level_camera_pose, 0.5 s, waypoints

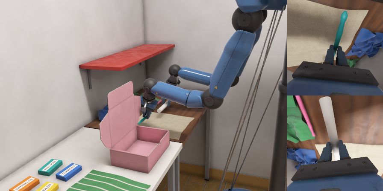R 115 580 1613, -25 96 11, 87 27 -40, 26. L -11 574 1415, -12 89 43, -86 -31 40, 13. Base. Camera 642, -1 31 95, 100 5 0
R529645653475596511587527460026 L497644604488589543414469540013 B500500500

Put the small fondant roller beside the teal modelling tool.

R529645653475596511587527460001 L501646612497592539411479541000
